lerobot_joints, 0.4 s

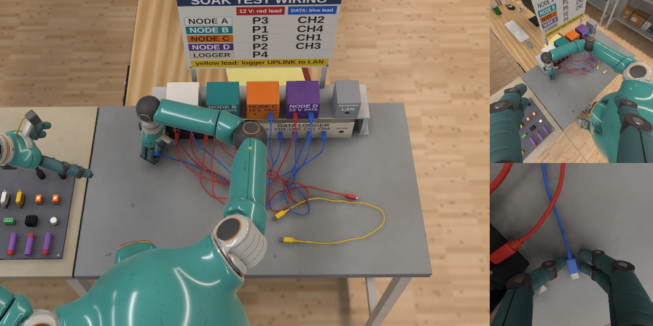R joints 77 52 -60 85 81 -87 -75, 538 -195 876, 2 5 -100, -55 84 3, 18, tips 0 -17 144, 12 18 146, -12 18 146. L joints 130 59 -37 96 -54 96 -71, 295 29 1414, 19 -60 -78, -95 -30 0, 126, tips 0 75 145, 12 -74 147, -12 -74 147. Torso joints 467. Base. Camera -440 -32 2433, 45 -22 -86, -46 -89 -2
{"right_j1.pos": 76.9, "right_j2.pos": 51.8, "right_j3.pos": -59.9, "right_j4.pos": 85.1, "right_j5.pos": 80.7, "right_j6.pos": -87.2, "right_j7.pos": -75.5, "right_grip.pos": 14, "right_thumb_x.pos": 0.0, "right_thumb_y.pos": -17.3, "right_thumb_z.pos": 144.1, "right_index_x.pos": 11.5, "right_index_y.pos": 18.0, "right_index_z.pos": 145.8, "right_middle_x.pos": -11.5, "right_middle_y.pos": 18.1, "right_middle_z.pos": 145.8, "left_j1.pos": 130.0, "left_j2.pos": 59.3, "left_j3.pos": -37.1, "left_j4.pos": 95.7, "left_j5.pos": -54.3, "left_j6.pos": 96.0, "left_j7.pos": -70.6, "left_grip.pos": 100, "left_thumb_x.pos": 0.0, "left_thumb_y.pos": 75.1, "left_thumb_z.pos": 145.5, "left_index_x.pos": 11.5, "left_index_y.pos": -74.0, "left_index_z.pos": 146.6, "left_middle_x.pos": -11.5, "left_middle_y.pos": -74.0, "left_middle_z.pos": 146.6, "t1.pos": 466.6, "forward.pos": 0.0, "left.pos": 0.0, "turn_left.pos": 0.0}

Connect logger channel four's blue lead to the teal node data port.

{"right_j1.pos": 77.1, "right_j2.pos": 51.7, "right_j3.pos": -60.0, "right_j4.pos": 84.8, "right_j5.pos": 80.8, "right_j6.pos": -87.3, "right_j7.pos": -77.2, "right_grip.pos": 23, "right_thumb_x.pos": 0.0, "right_thumb_y.pos": -26.2, "right_thumb_z.pos": 146.4, "right_index_x.pos": 11.5, "right_index_y.pos": 20.4, "right_index_z.pos": 146.7, "right_middle_x.pos": -11.5, "right_middle_y.pos": 19.6, "right_middle_z.pos": 146.0, "left_j1.pos": 130.1, "left_j2.pos": 59.3, "left_j3.pos": -37.1, "left_j4.pos": 95.6, "left_j5.pos": -54.3, "left_j6.pos": 96.1, "left_j7.pos": -70.6, "left_grip.pos": 100, "left_thumb_x.pos": 0.0, "left_thumb_y.pos": 75.1, "left_thumb_z.pos": 145.4, "left_index_x.pos": 11.5, "left_index_y.pos": -74.0, "left_index_z.pos": 146.6, "left_middle_x.pos": -11.5, "left_middle_y.pos": -74.0, "left_middle_z.pos": 146.6, "t1.pos": 466.2, "forward.pos": 0.0, "left.pos": 0.0, "turn_left.pos": 0.0}
